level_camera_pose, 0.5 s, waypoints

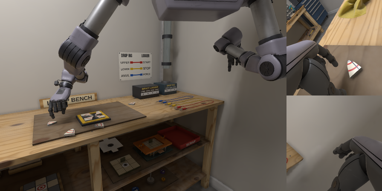R 551 45 964, 18 96 21, 65 -28 71, 96, tips 15 -12 123, 26 105 124, 5 106 125, -16 106 122, -40 102 103. L -442 277 760, 0 100 -1, 14 1 99, 33, tips 15 -13 125, 23 -80 126, 5 -43 74, -11 -40 66, -27 -38 59. Base. Camera 338, 0 23 97, 100 0 0
R638511491518596521565472571096t500500500i500500500m500500500r500500500l500500500 L389569440500600499514501599033t500500500i500500500m500500500r500500500l500500500 B500500500

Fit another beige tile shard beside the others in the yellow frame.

R638511491518596521565472570096 L380571435500600498497502600034
